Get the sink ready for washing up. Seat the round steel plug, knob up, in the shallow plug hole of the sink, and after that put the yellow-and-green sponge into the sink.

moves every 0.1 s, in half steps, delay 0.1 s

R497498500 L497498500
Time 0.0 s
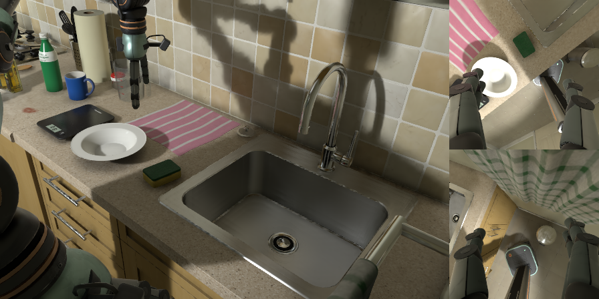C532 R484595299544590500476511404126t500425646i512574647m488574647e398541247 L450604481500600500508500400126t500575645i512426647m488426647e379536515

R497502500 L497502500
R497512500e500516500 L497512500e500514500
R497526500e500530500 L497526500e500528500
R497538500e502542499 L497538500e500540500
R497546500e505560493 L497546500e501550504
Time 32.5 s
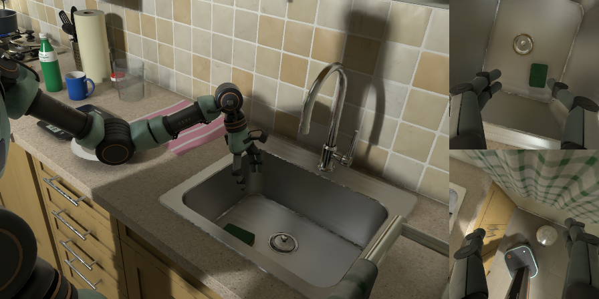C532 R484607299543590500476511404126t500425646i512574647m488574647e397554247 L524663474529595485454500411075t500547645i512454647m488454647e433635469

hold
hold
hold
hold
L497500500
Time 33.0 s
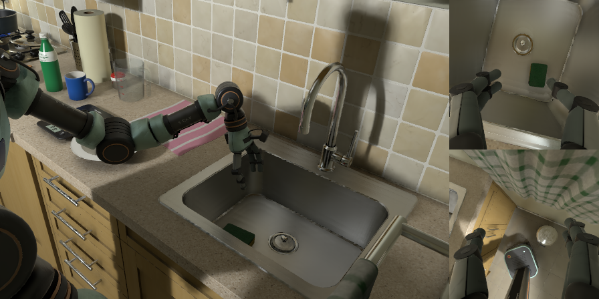C532 R484607299543590500476511404126t500425646i512574647m488574647e397554247 L524663474529595485454500411075t500547645i512454647m488454647e434634469

hold
hold
hold
hold
hold
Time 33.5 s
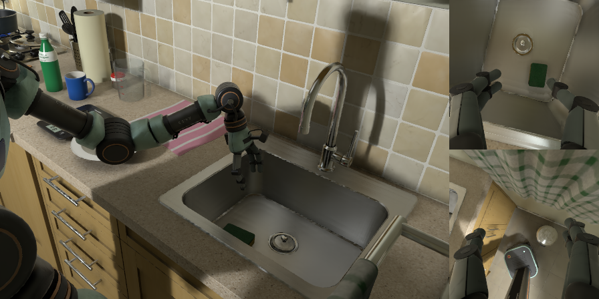C532 R484607299543590500476511404126t500425646i512574647m488574647e397554247 L524663474529595485454500411075t500547645i512454647m488454647e433635469

hold
hold
hold
hold
hold
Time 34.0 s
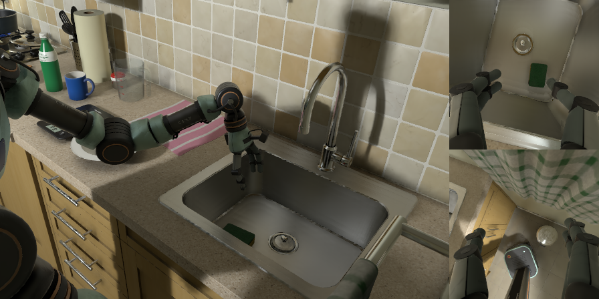C532 R484607299543590500476511404126t500425646i512574647m488574647e397554247 L524663474529595485454500411075t500547645i512454647m488454647e433635469

hold
hold
hold
hold
hold
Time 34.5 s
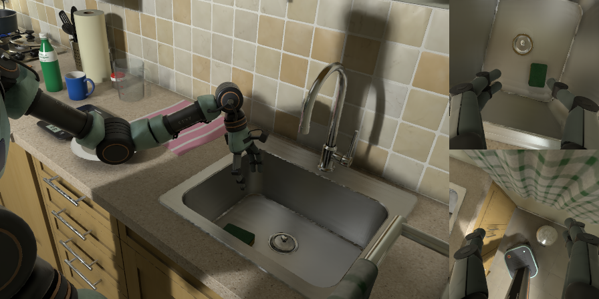C532 R484607299543590500476511404126t500425646i512574647m488574647e397554247 L524663474529595485454500411075t500547645i512454647m488454647e433635469

done
